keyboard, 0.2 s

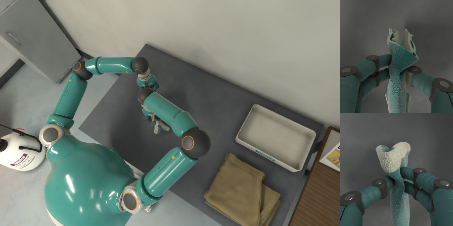R -170 998 398, 0 100 1, -99 0 -16, 4, tips 0 -9 144, 12 11 146, -12 12 146. L -205 998 552, 0 100 0, 99 0 16, 4, tips 0 9 144, 12 -12 145, -12 -13 145. Base. Camera 1170, -9 92 39, 99 10 0

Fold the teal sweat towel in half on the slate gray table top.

R> d1 r1 s7 q6 x4 L> a12 r1 s10 q5 x4
